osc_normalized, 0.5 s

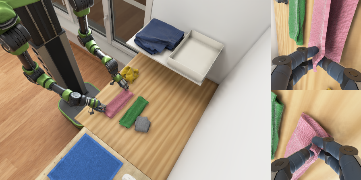R 480 -65 49, 42 33 -85, -65 -54 -53, 0, tips 0 -4 145, 12 2 146, -12 4 147. L 481 187 46, 80 5 -59, -59 -4 -80, 0, tips 0 5 144, 12 -4 146, -12 -2 147. Base. Camera 961 -372 1241, -30 43 -85, 77 64 5

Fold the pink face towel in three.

[-0.088, -0.009, -0.052, 0.090, -0.102, -0.018, 1.00, 0.000, 0.000, 0.000, 0.000, 0.000, 0.000, 0.000, 0.000, 0.000, -0.070, -0.003, -0.033, 0.007, -0.053, -0.002, 1.00, 0.000, 0.000, 0.000, 0.000, 0.000, 0.000, 0.000, 0.000, 0.000, 0.000, 0.000, 0.000]
